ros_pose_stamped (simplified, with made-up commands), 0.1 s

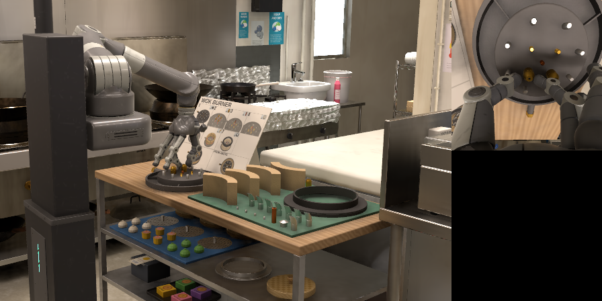R 501 312 72, -5 -1 -100, -99 -15 5, 21, tips 0 -21 175, 30 108 169, 0 23 178, -30 108 169. Camera -743 -1751 632, 56 80 -21, 82 -57 1
pose: {position: {x: 0.5013, y: 0.3122, z: 0.0723}, orientation: {x: 0.759, y: -0.651, z: -0.018, w: 0.019}}
gripper: {position: 0.0209}
thumb: {thumb_x: 0.0000, thumb_y: -0.0214, thumb_z: 0.1749}
index: {index_x: 0.0303, index_y: 0.1081, index_z: 0.1692}
middle: {middle_x: 0.0000, middle_y: 0.0228, middle_z: 0.1775}
ring: {ring_x: -0.0303, ring_y: 0.1080, ring_z: 0.1694}

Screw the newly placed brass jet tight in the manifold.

pose: {position: {x: 0.5002, y: 0.3121, z: 0.0742}, orientation: {x: 0.852, y: -0.523, z: -0.008, w: 0.007}}
gripper: {position: 0.0216}
thumb: {thumb_x: 0.0000, thumb_y: -0.0220, thumb_z: 0.1749}
index: {index_x: 0.0303, index_y: 0.1085, index_z: 0.1693}
middle: {middle_x: 0.0000, middle_y: 0.0218, middle_z: 0.1777}
ring: {ring_x: -0.0303, ring_y: 0.1084, ring_z: 0.1689}
